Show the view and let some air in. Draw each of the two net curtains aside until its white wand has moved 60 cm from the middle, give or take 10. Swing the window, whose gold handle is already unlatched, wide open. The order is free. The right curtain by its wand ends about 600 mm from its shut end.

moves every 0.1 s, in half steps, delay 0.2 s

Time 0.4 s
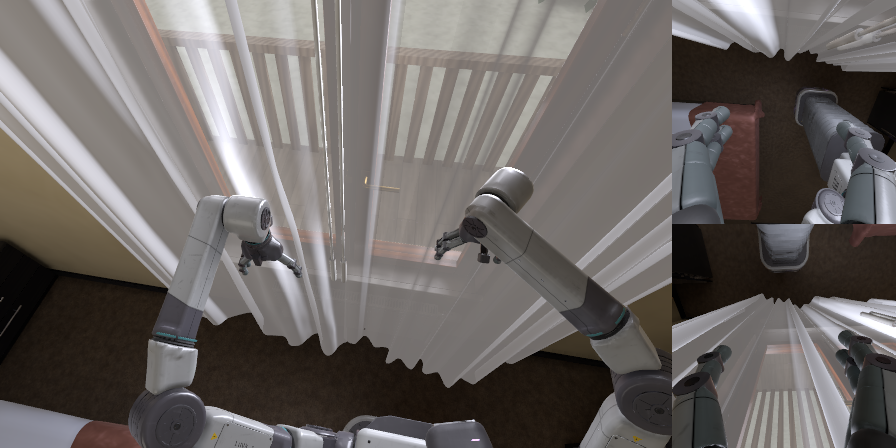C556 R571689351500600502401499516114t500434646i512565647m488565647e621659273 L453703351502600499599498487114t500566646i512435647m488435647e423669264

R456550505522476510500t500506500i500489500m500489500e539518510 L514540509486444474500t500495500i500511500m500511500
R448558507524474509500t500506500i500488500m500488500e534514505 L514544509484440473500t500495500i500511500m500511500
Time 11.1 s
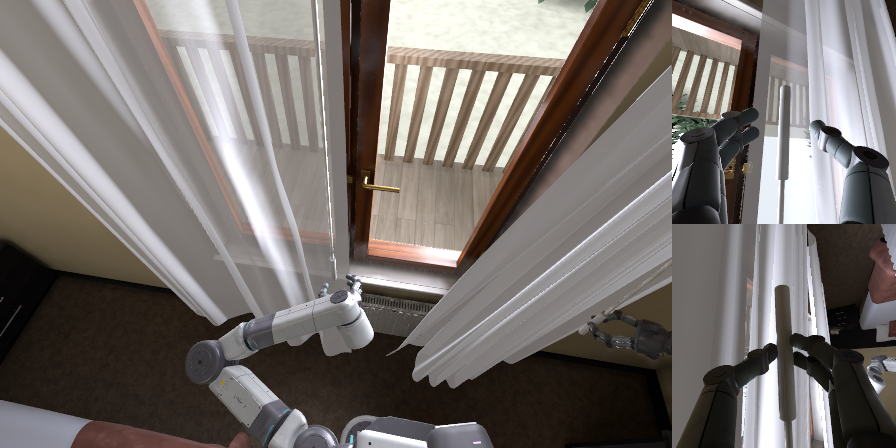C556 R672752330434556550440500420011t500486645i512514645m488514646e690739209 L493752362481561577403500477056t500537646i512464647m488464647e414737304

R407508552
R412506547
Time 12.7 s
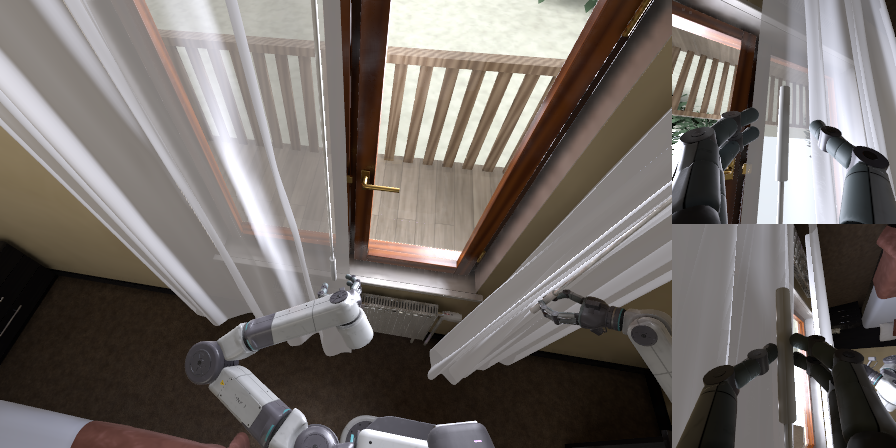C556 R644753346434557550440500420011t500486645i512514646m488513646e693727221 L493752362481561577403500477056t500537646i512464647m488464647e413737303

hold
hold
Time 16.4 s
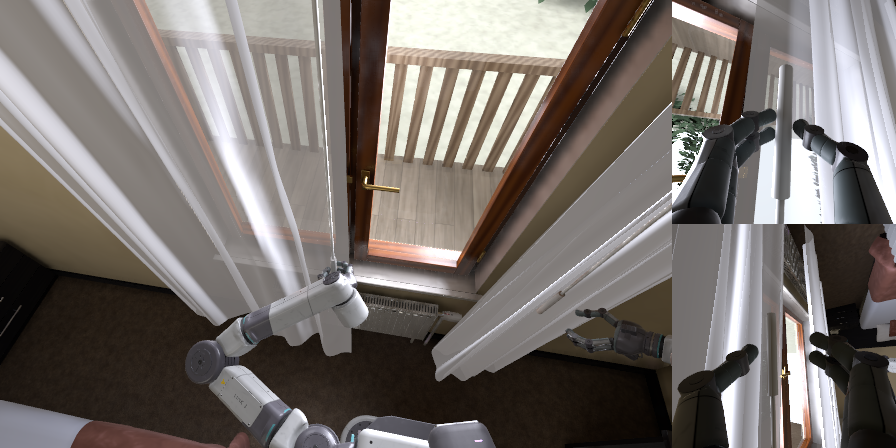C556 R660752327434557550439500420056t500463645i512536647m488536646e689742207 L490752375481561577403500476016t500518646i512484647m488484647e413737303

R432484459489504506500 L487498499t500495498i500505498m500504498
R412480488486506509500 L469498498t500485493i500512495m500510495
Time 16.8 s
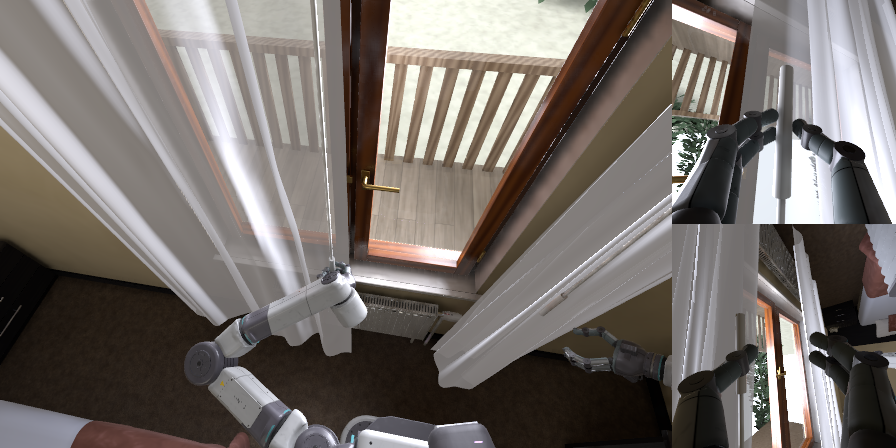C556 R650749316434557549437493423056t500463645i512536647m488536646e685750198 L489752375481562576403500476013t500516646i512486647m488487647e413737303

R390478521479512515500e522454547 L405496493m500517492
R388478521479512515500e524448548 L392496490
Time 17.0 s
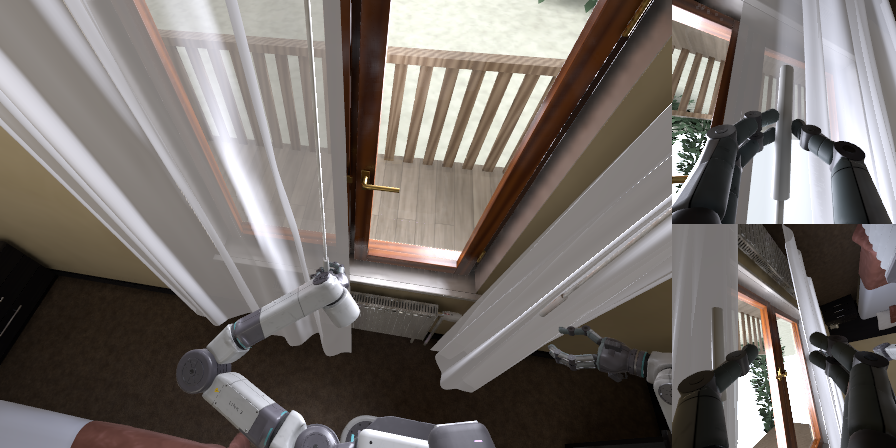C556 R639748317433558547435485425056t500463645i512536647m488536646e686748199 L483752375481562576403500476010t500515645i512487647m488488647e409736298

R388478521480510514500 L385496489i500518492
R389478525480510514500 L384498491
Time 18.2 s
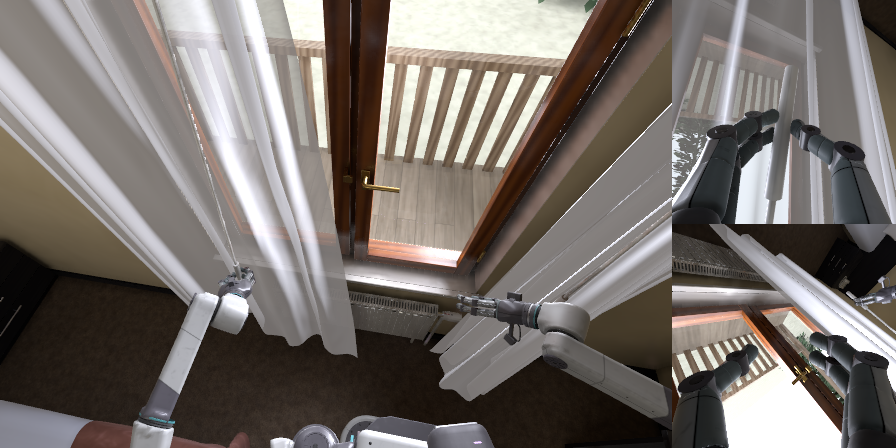C556 R582736343432556547428439469056t500463645i512536647m488536646e688706243 L414750370481562576403500476010t500514645i512487646m488487647e398715237

R449476580485534515500 L384504493
R449476580485534517500 L385506495e499518494
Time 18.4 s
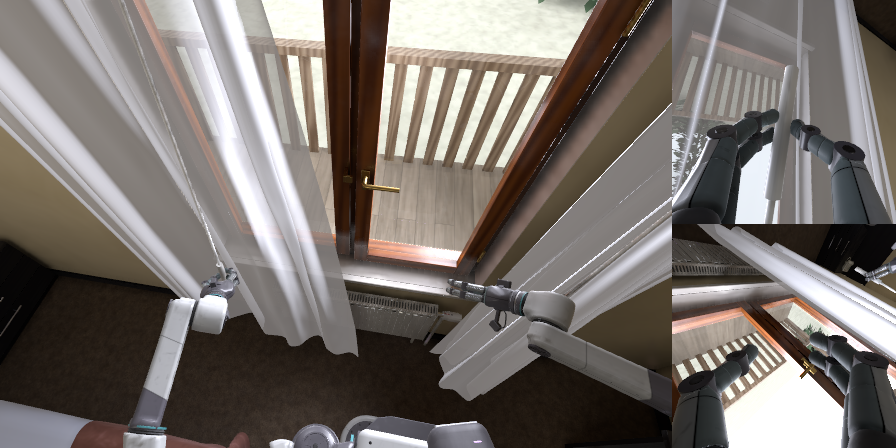C556 R576733352434555551428433481056t500463645i512536647m488536646e683698251 L402750370481562576403500476010t500514645i512487646m488487647e399714233

R451476580485532517500 L385508497m500520491e495526505
R453478577487532517500 L388510503e492528518
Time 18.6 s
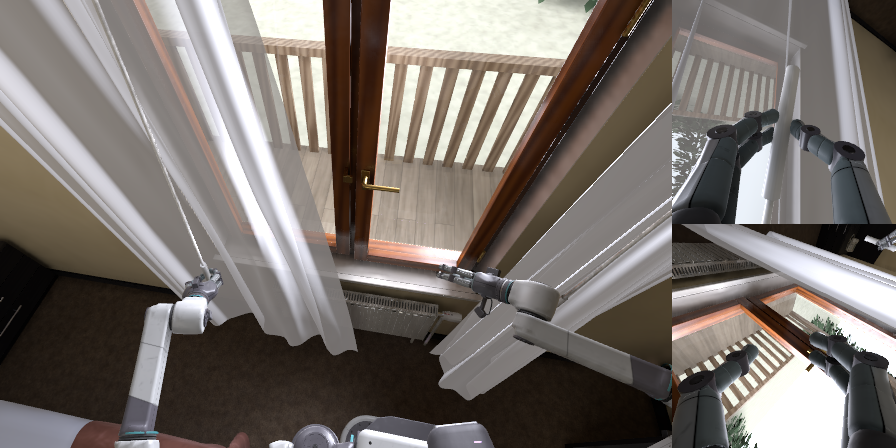C556 R571731361438555556431428494056t500463645i512536647m488536646e677691259 L390749369481562577403500476010t500514644i512487646m488487647e399715231

R453476577492534518500 L385510508e491526524
R455480571496534519500 L387512509e489526535
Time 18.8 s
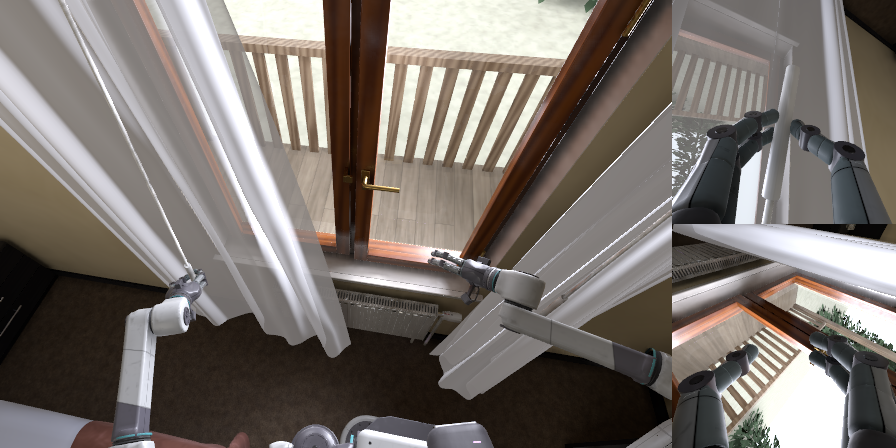C556 R566729370441555559435424505056t500463645i512536647m488536646e670687266 L378749369481562577403500476010t500514644i512487646m488487647e399717231

R457480568498536521500 L387514509e489528543
R457478568500536520500 L390516511e489528553
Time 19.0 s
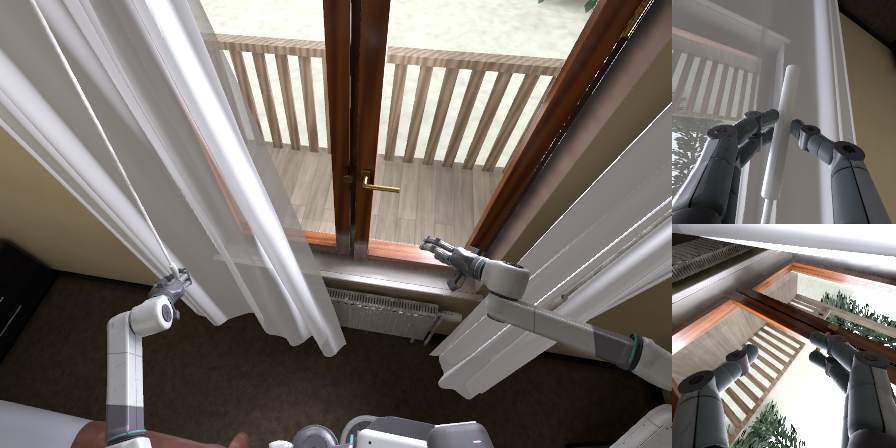C556 R561727378445553565441421515056t500463645i512536647m488536646e664684273 L366749370481561577403500476010t500514644i512487646m488487647e398720233

R457480570500534520500 L388518513
R455480571500534520500 L386518513
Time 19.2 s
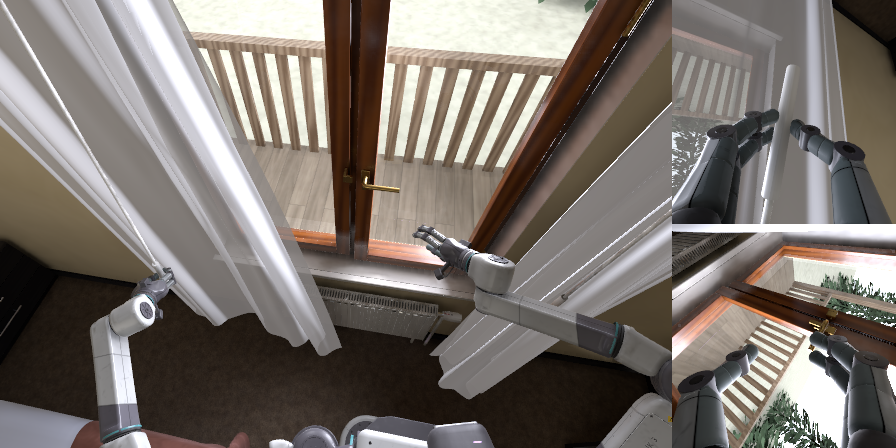C556 R556725385450550571449417523056t500463645i512536647m488536646e659685279 L354749370482561577403500476010t500514644i512487646m488487647e397722237

R453478571498536519500 L386520513
R451480569498536519500e422514555 L390522511
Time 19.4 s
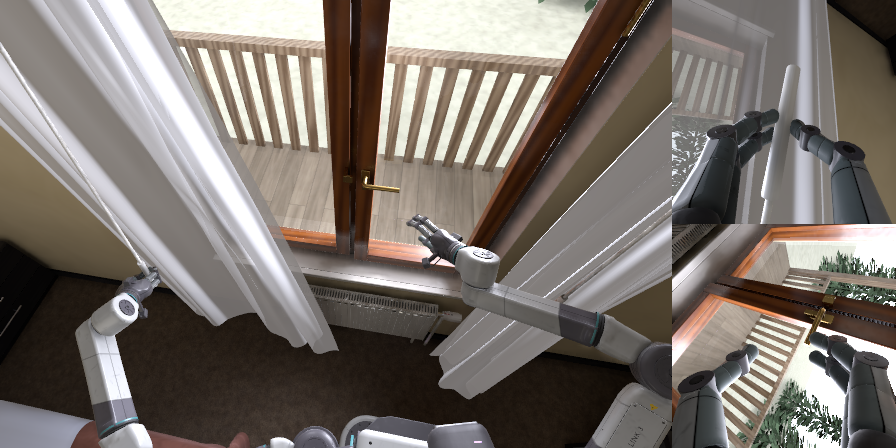C556 R552723393456547576458414529056t500463645i512536647m488536646e654689286 L342749371482561577403500476010t500514644i512487646m488486647e396725242

R453480567500534518500e418510548 L394522512
R457482560501530516500e421512541 L410520510
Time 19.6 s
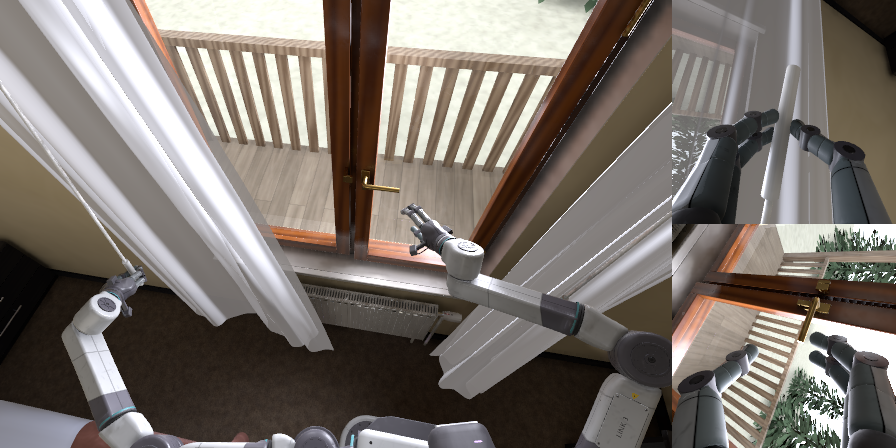C556 R547721401463546581468412535056t500463645i512536647m488536646e647691293 L331749373482561577403501476010t500514644i512487646m488486647e395727250

R464484552501526514500e431512531 L437522511
R473488538500518510500 L470520512
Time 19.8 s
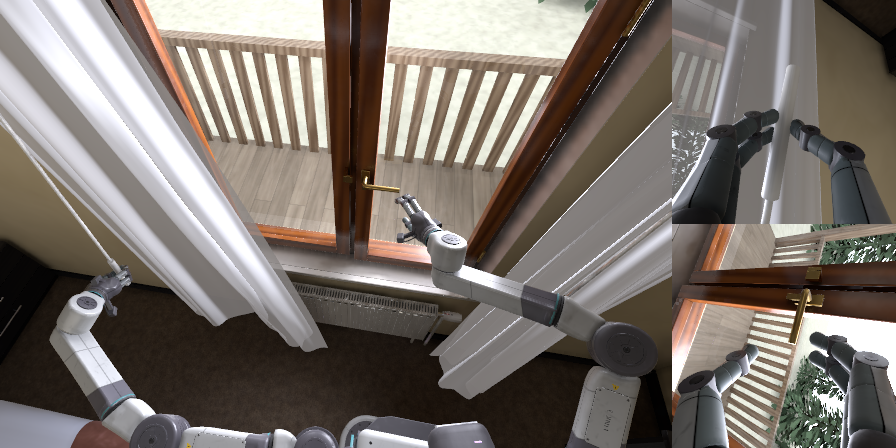C556 R543720408470544585478410538056t500463645i512536647m488536646e638692298 L320750373482561577403501476010t500514644i512487646m488486647e396728260

R484490522499512506500 L502520518
R493494508 L532518528
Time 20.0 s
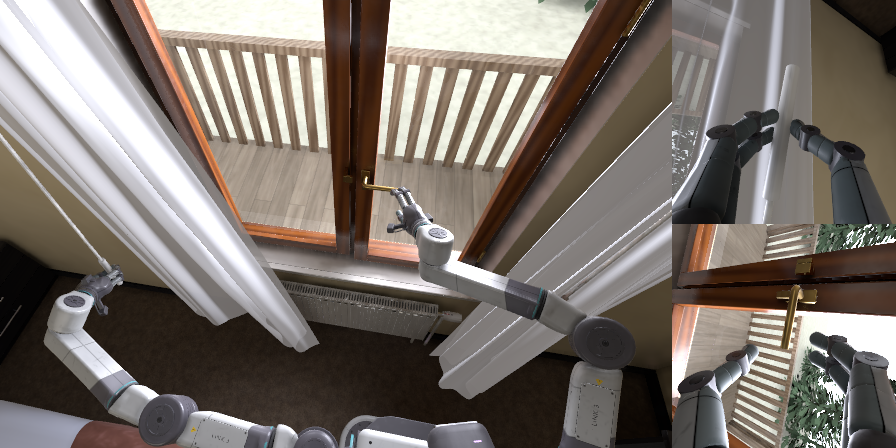C556 R539719413475542587486409540056t500463645i512536647m488536646e630693301 L314750374482561577403501476010t500514644i512487646m488487647e397729270

L559516539
L582514550
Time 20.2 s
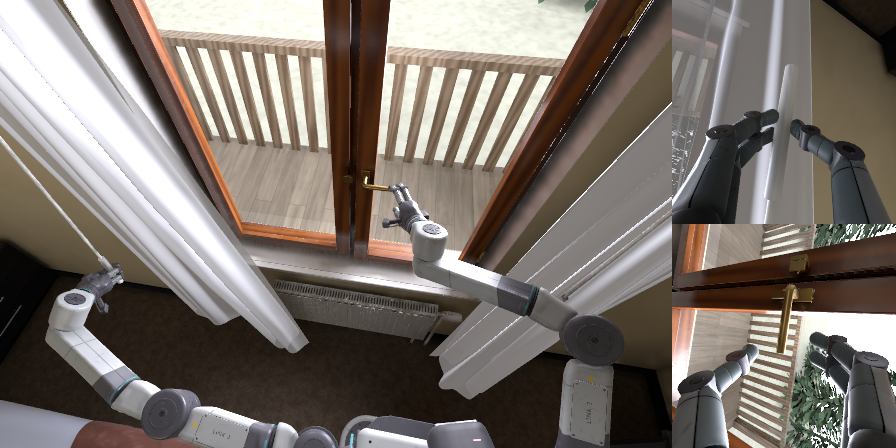C556 R538718415478543588489410541056t500463645i512536647m488536646e626693303 L315751376481561577403501476010t500514644i512487646m488487647e398729273

L596512560m500519491
L603510564
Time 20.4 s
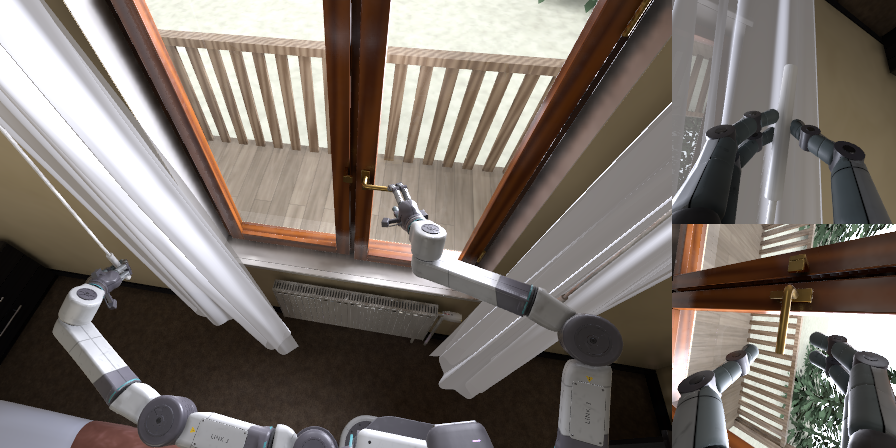C556 R538718415478542588489409541056t500463645i512536647m488536646e625694303 L321751380481561577403500476010t500514644i512487646m488487647e397729269

R502498498 L605508564
L598506557m500517492
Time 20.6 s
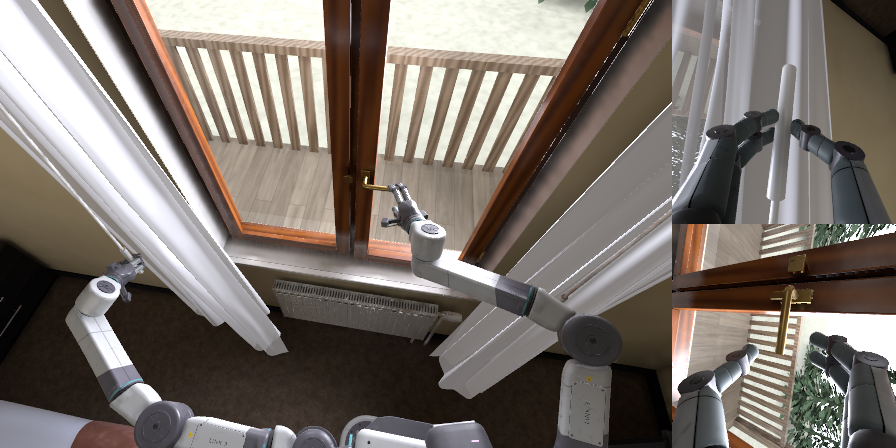C556 R537718415478542588489409541056t500463645i512536647m488536646e626694303 L330752386481562576403500476010t500514645i512487646m488487647e397728266

L586504550
L563504536
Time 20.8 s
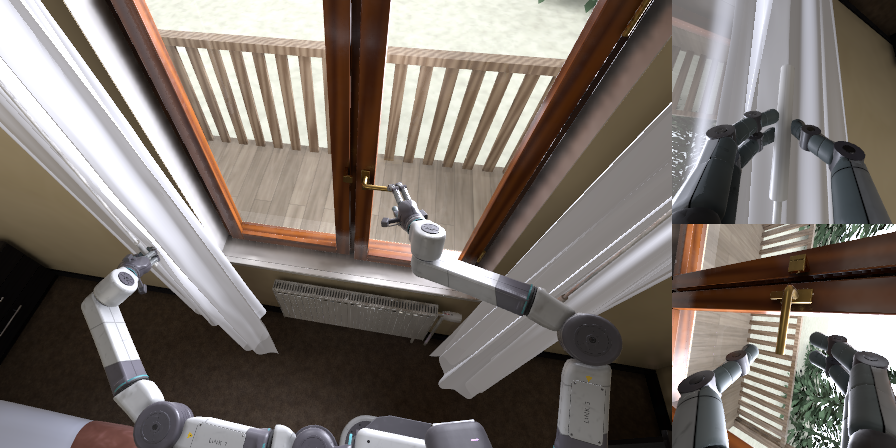C556 R537718415478543588489409541056t500463645i512536647m488536646e626694303 L340752393481562576403500476010t500514645i512487646m488488646e397728266

L544504524
L525504511
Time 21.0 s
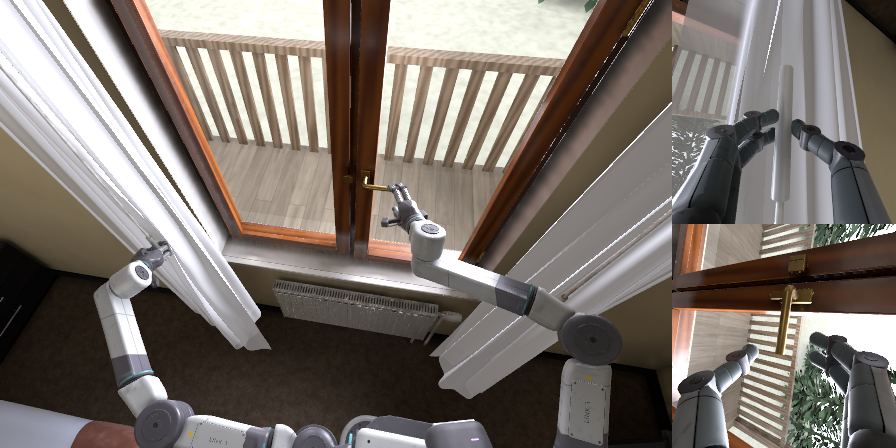C556 R537718415478542588489409541056t500463645i512536647m488536646e626693303 L347753397481562576403501476010t500514645i512487646m488488646e397728267

L515504505
hold
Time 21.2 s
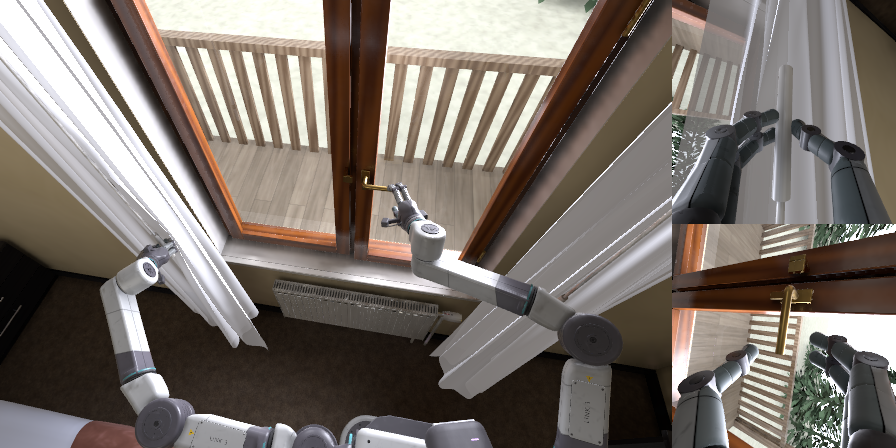C556 R537718415478542588489409541056t500463645i512536647m488536646e626693303 L350753399481562577403501476010t500514645i512487646m488488646e397728268

hold
hold
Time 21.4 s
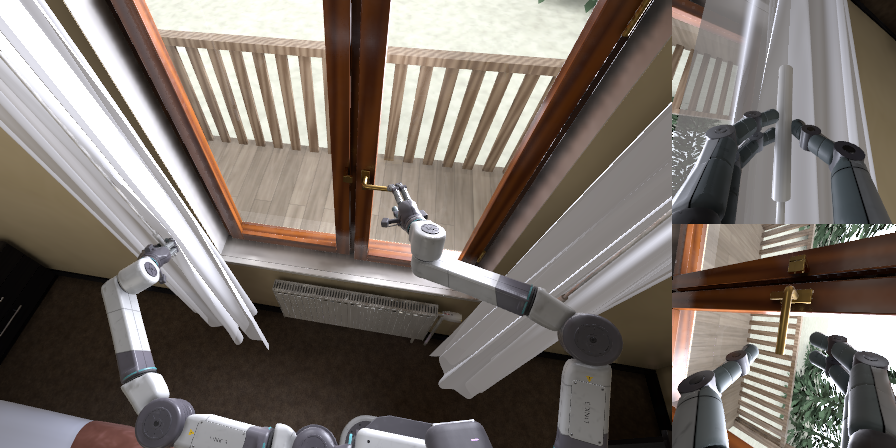C556 R537718415478542588489409541056t500463645i512536647m488536646e626693303 L350753399481562577403501476010t500514645i512487646m488488646e397728268

hold
hold
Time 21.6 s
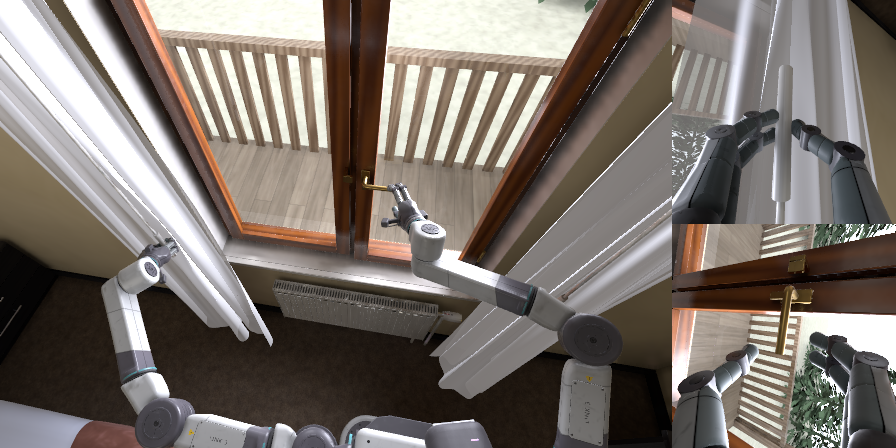C556 R537718415478542588489409541056t500463645i512536647m488536646e626693303 L350753399481562577403501476010t500514645i512487646m488488646e397728268

hold
hold
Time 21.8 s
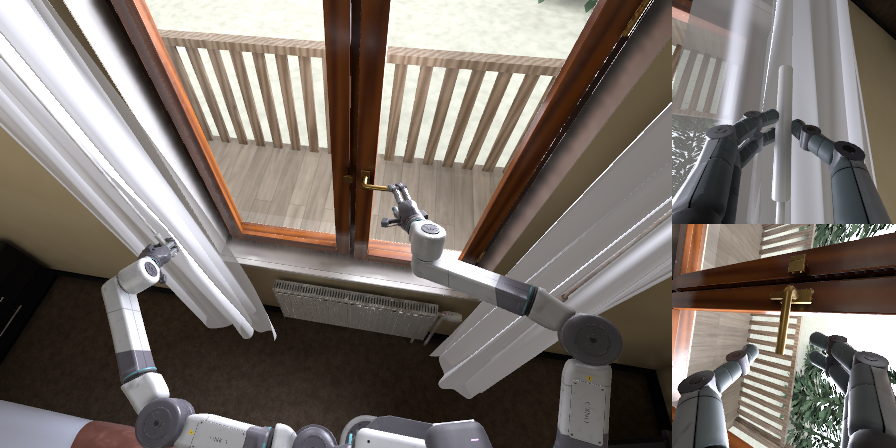C556 R537718415478542588489409541056t500463645i512536647m488536646e626693303 L350753399481562577403501476010t500514645i512487646m488488646e397728268

hold
hold
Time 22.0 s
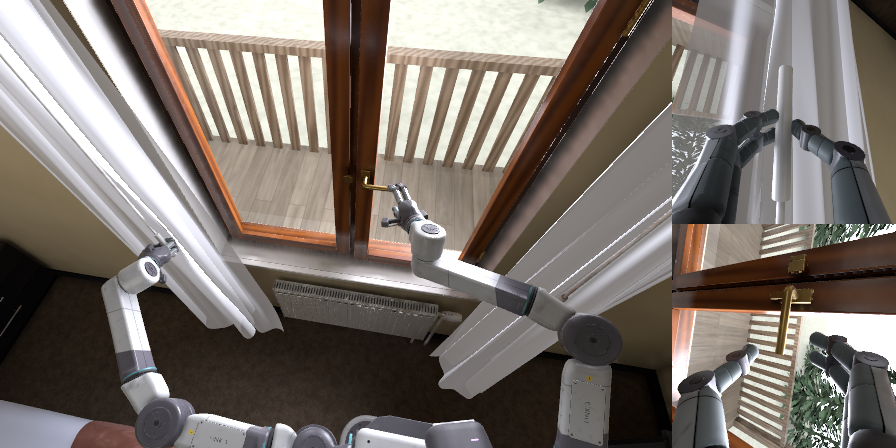C556 R537718415478542588489409541056t500463645i512536647m488536646e626693303 L350753399481562577403501476010t500514645i512487646m488488646e397728268

hold
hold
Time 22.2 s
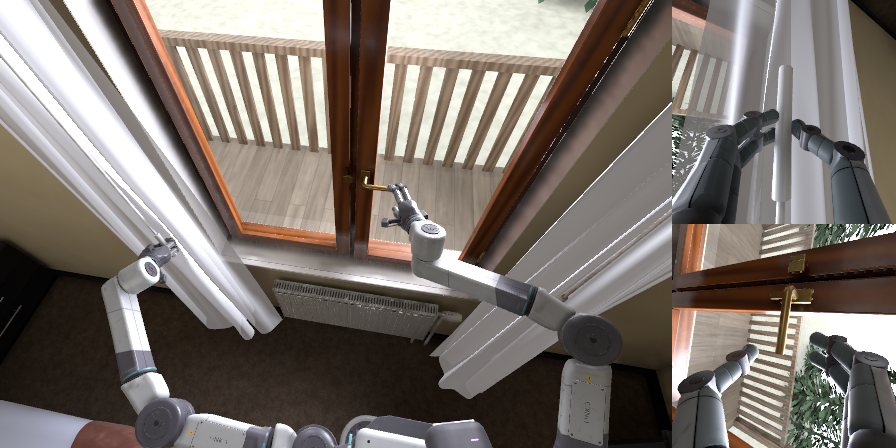C556 R537718415478542588489409541056t500463645i512536647m488536646e626693303 L350753399481562577403501476010t500514645i512487646m488488646e397728268

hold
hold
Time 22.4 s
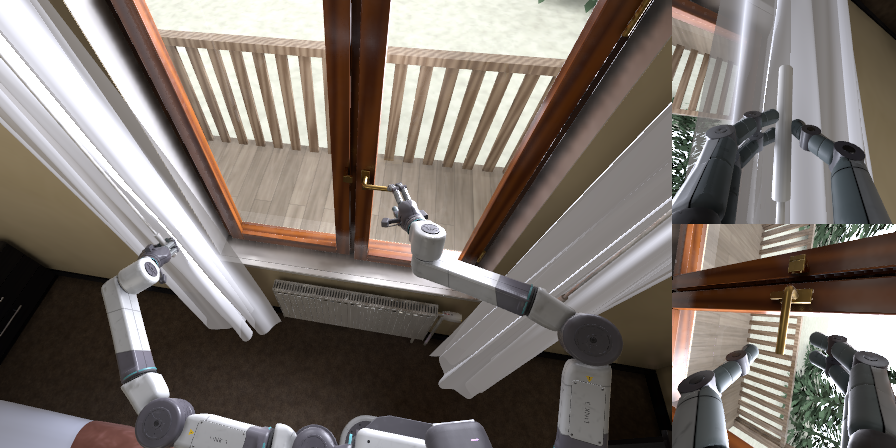C556 R537718415478542588489409541056t500463645i512536647m488536646e626693303 L350753399481562577403501476010t500514645i512487646m488488646e397728268

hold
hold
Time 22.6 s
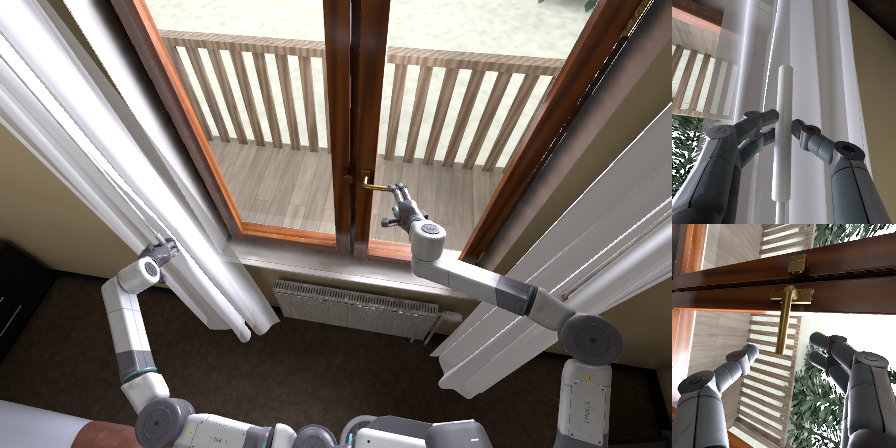C556 R537718415478542588489409541056t500463645i512536647m488536646e626693303 L350753399481562577403501476010t500514645i512487646m488488646e397728268

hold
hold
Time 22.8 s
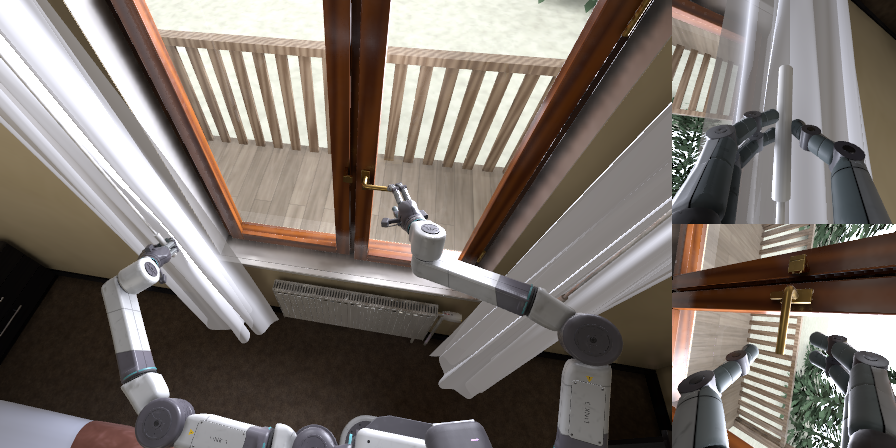C556 R537718415478542588489409541056t500463645i512536647m488536646e626693303 L350753399481562577403501476010t500514645i512487646m488488646e397728268

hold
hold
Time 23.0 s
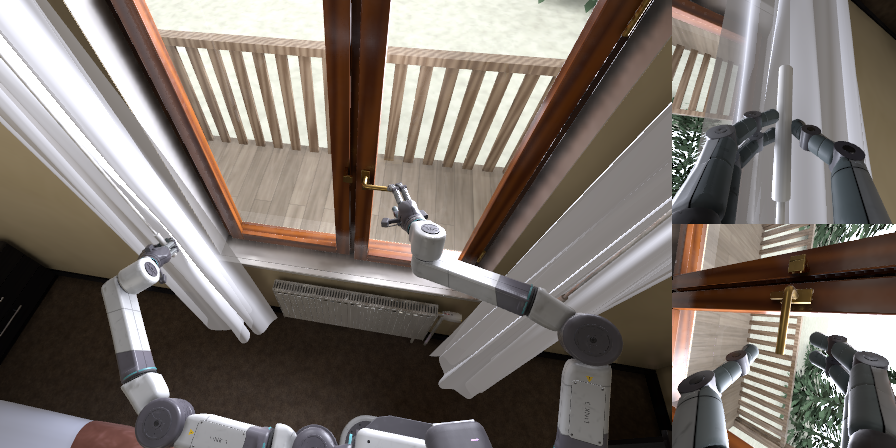C556 R537718415478542588489409541056t500463645i512536647m488536646e626693303 L350753399481562577403501476010t500514645i512487646m488488646e397728268

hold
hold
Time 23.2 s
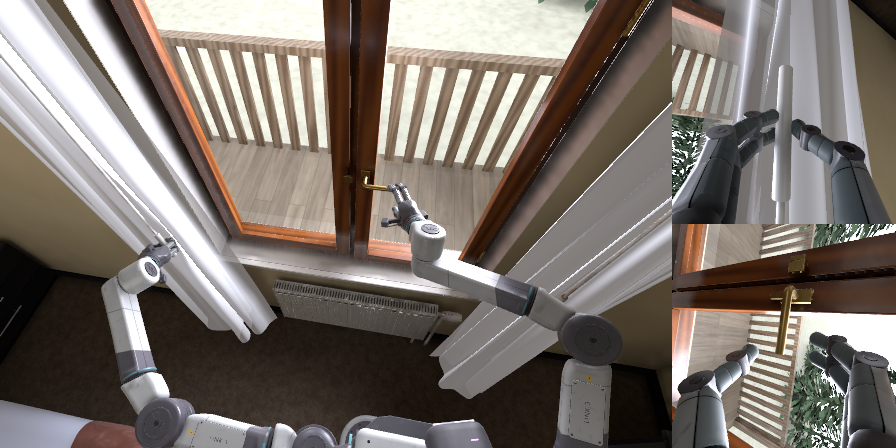C556 R537718415478542588489409541056t500463645i512536647m488536646e626693303 L350753399481562577403501476010t500514645i512487646m488488646e397728268

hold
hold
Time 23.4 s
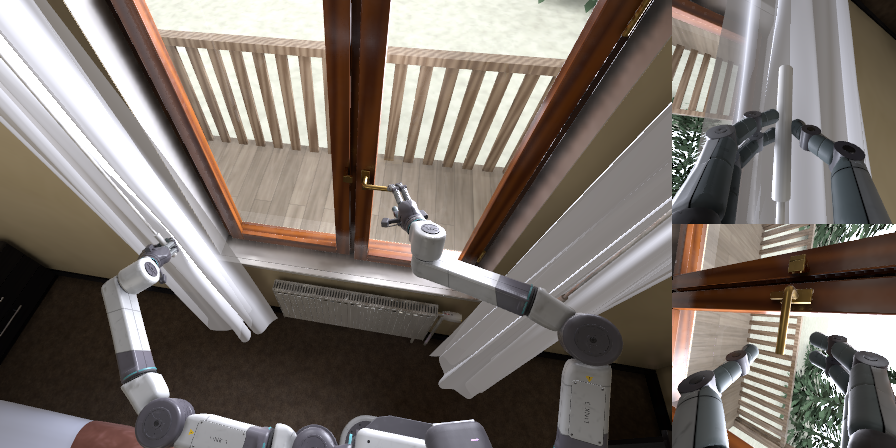C556 R537718415478542588489409541056t500463645i512536647m488536646e626693303 L350753399481562577403501476010t500514645i512487646m488488646e397728268

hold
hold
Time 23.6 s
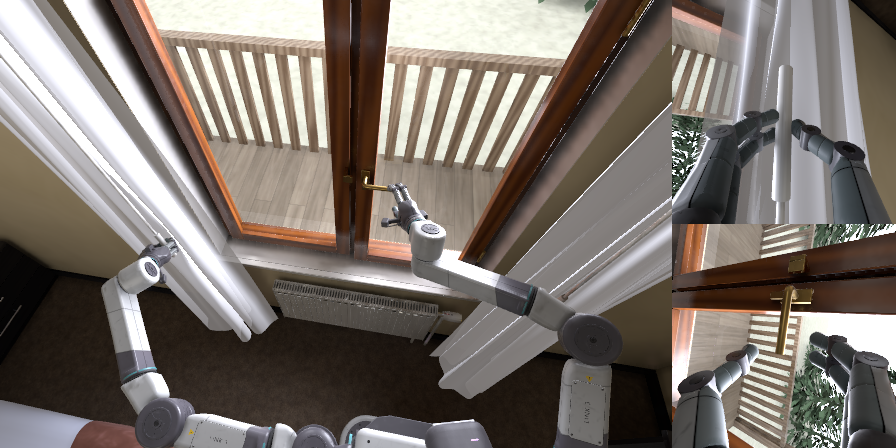C556 R537718415478542588489409541056t500463645i512536647m488536646e626693303 L350753399481562577403501476010t500514645i512487646m488488646e397728268

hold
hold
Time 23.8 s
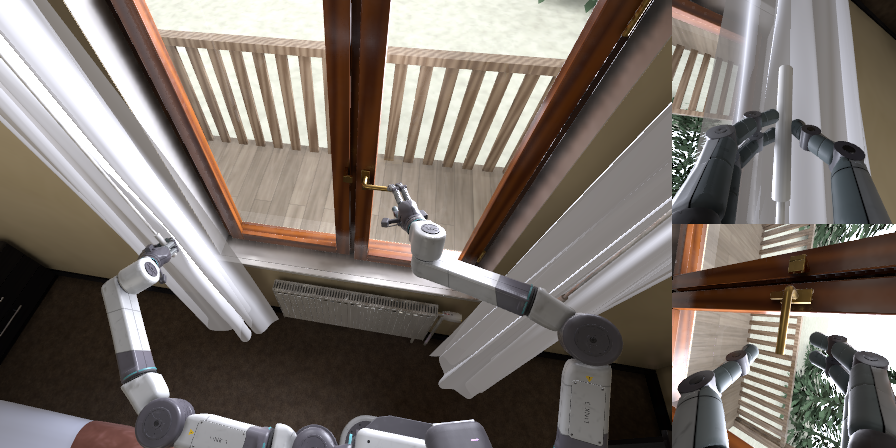C556 R537718415478542588489409541056t500463645i512536647m488536646e626693303 L350753399481562577403501476010t500514645i512487646m488488646e397728268

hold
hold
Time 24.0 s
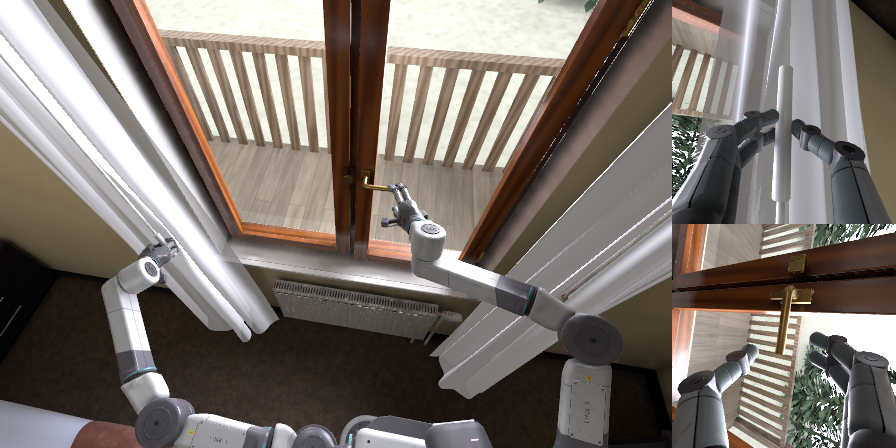C556 R537718415478542588489409541056t500463645i512536647m488536646e626693303 L350753399481562577403501476010t500514645i512487646m488488646e397728268

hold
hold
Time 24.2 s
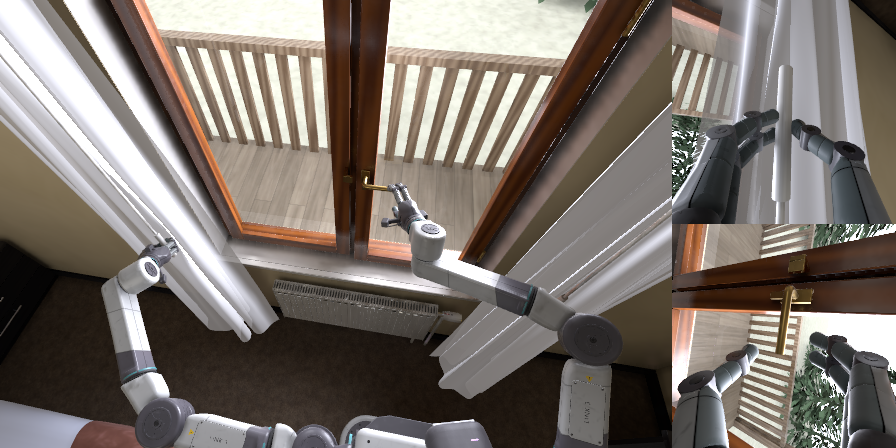C556 R537718415478542588489409541056t500463645i512536647m488536646e626693303 L350753399481562577403501476010t500514645i512487646m488488646e397728268

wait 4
R502498500i500499500m500499500 Lm500517493
R499500506t500505500i500495500m500495500 Lt500482491i500514494m500512494
R497506517 Lt500500498i500497499m500496499
R492514532t500505500i500495500m500495500 Lt500519501i500480501m500481501
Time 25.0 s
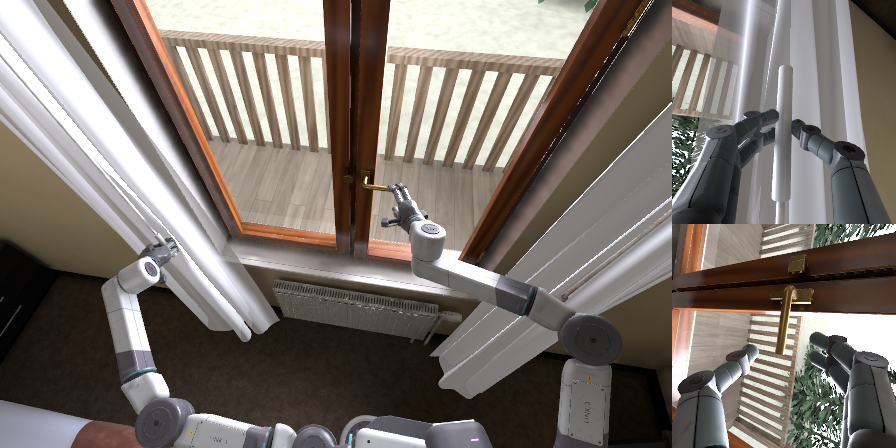C556 R537718415478542588489409541056t500463645i512536647m488536646e626694303 L350753399481562577403501476010t500514645i512487646m488488646e397728268

R487522546500500502500t500505500i500495500m500495500 Lt500520501m500481501
R484528559t500505500i500495500m500495500e441534522 L508500498t500523501i500479501m500477501
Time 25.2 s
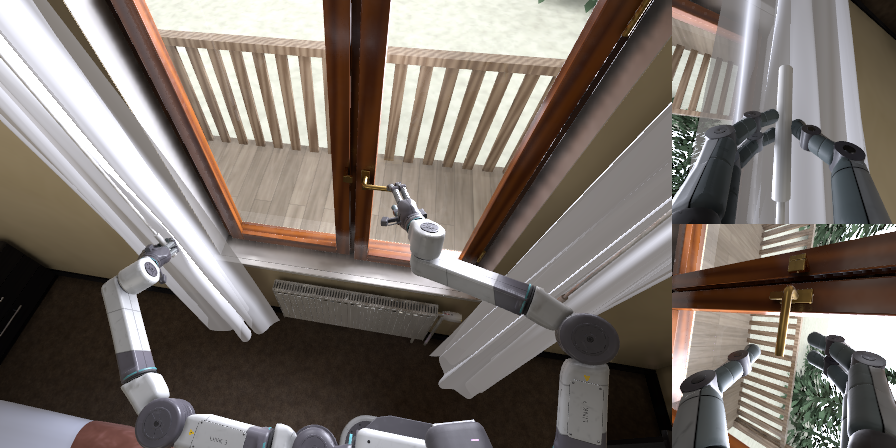C556 R537719417478542588489409541050t500466645i512533647m488533647e624695304 L350753399481562577403501476011t500515645i512486646m488487646e397728268

R485530564t500505500i500495500m500495500e429538523 L509496492t500512500i500488500m500487500
R487526556t500505500i500495500m500495500 L509494476i500494500
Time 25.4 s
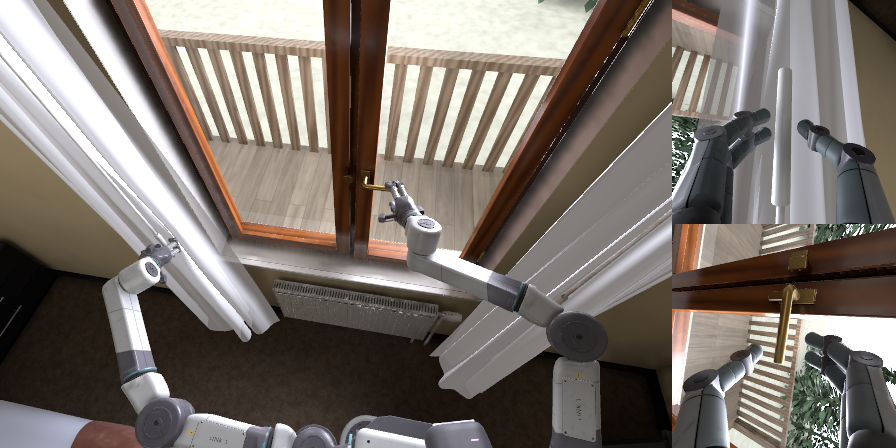C556 R535721422477543588489410541045t500468645i512530647m488530647e620698306 L351753399481562576403500476037t500528646i512473647m488475647e397728268

R491520543t500505500i500495500m500495500 L514492460t500501500
R494512528t500505500i500495500m500495500 L516490441e493500444
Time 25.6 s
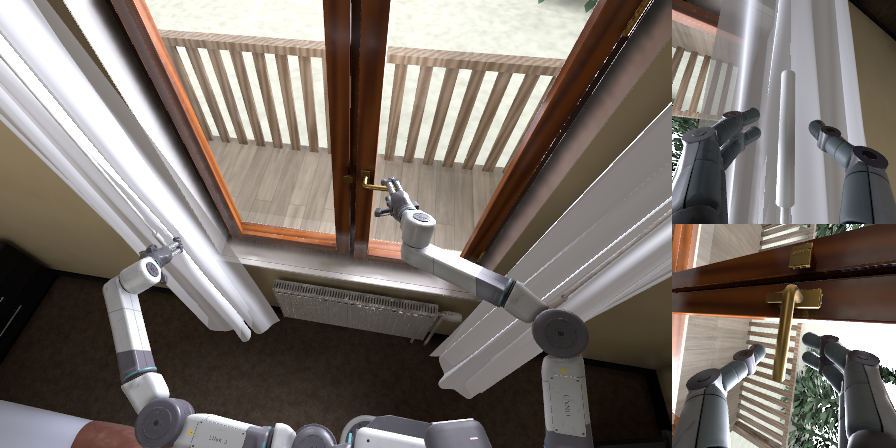C556 R533725430477543588489410541039t500471645i512527647m488527647e614701308 L351754399481562576403500476057t500538646i512464647m488464647e397728267

R499506513t500505500i500495500m500495500 L520490428
R500500502t500504500i500495500m500495500 L517490417
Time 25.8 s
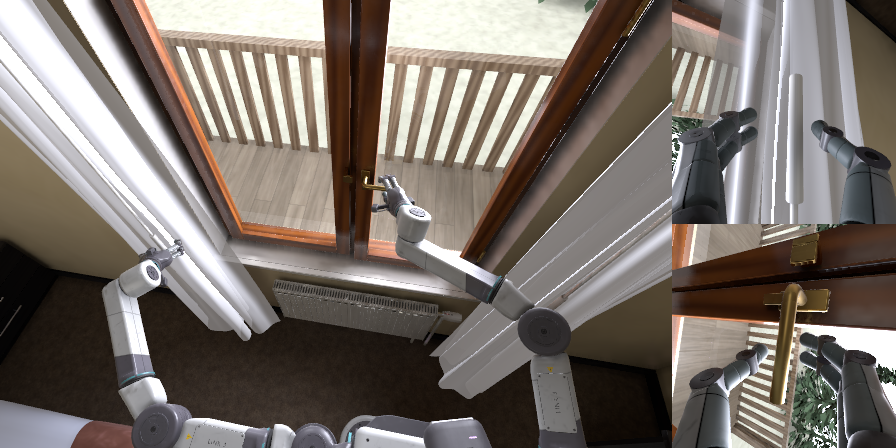C556 R532728435477543588489410541033t500474645i512524647m488524647e608705309 L352754396481562576403500476060t500539646i512462647m488462647e396727263

Rt500504500i500495500m500495500 L513490416
R504498497t500504500i500495500m500495500 L508488421
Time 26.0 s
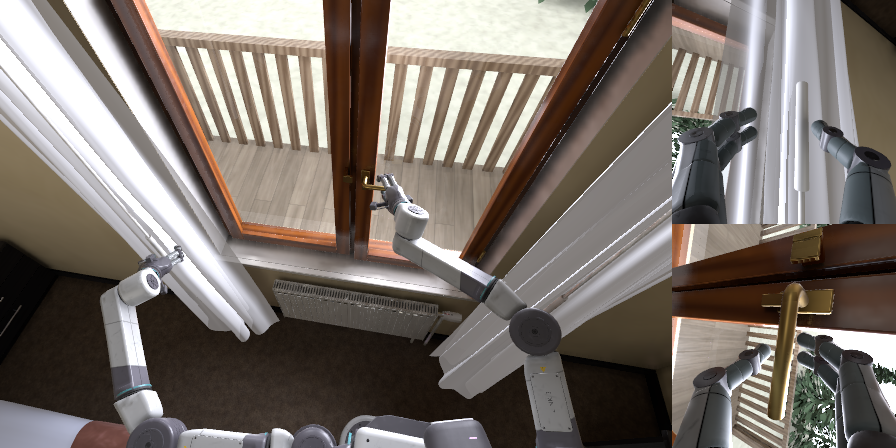C556 R531729437477542588489409541027t500477645i512521647m488522647e606706310 L354753389481562576403500476060t500539646i512462647m488462647e395727255

Rt500504500i500495500m500495500 L503490434
Rt500504500i500495500m500495500 L498492451e505504464
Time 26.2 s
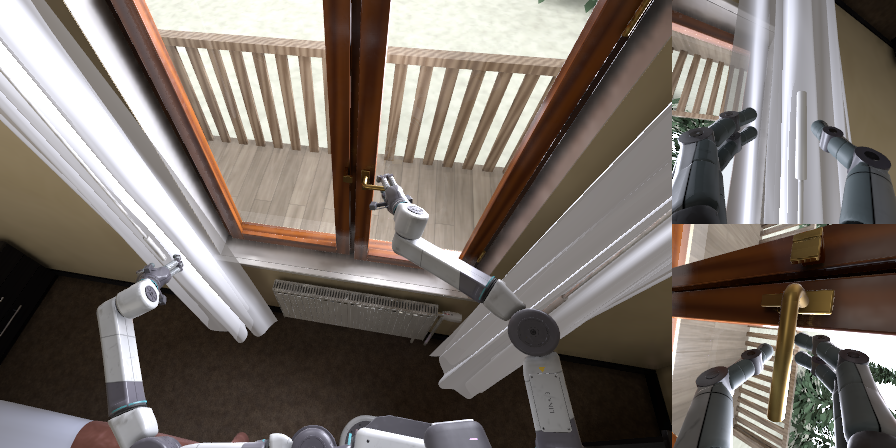C556 R531729437477542588490409541022t500480645i512519647m488519647e605707310 L355752380481562576403500476060t500539646i512462647m488462647e396726246

R503498493t500504500i500495500m500495500 L497494468e502510481
R501496485500498500500t500504500i500495500m500495500 L498494482
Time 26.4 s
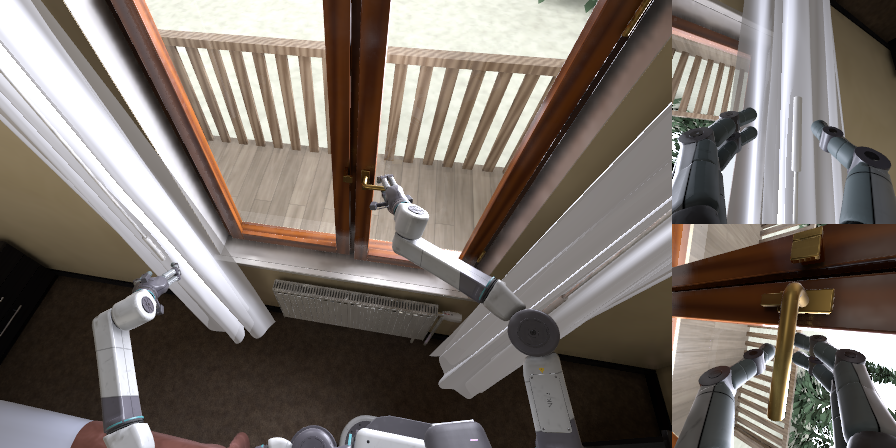C556 R531729437477542588490409541017t500482645i512516647m488516647e605707310 L355751373481562576403500476060t500539646i512462647m488462647e396725239

R503492473500496500500t500504500i500495500m500495500
R503494456500492500500t500504500i500495500m500495500
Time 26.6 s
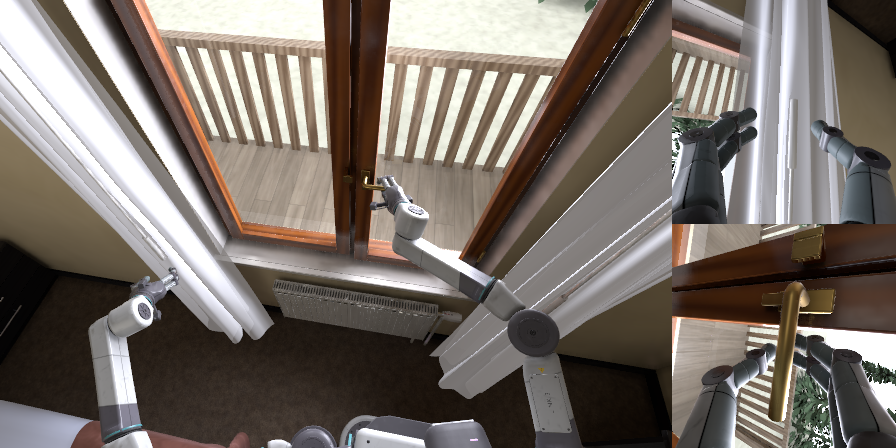C556 R531729437477542588490409541011t500485645i512513647m488513647e605707310 L355751369481562576403500476060t500539646i512462647m488462647e397726236

R504492440500488502500t500504500i500499499m500495500e555478491 L504496497
R501492418500482502500t500504500m500495500e572472483
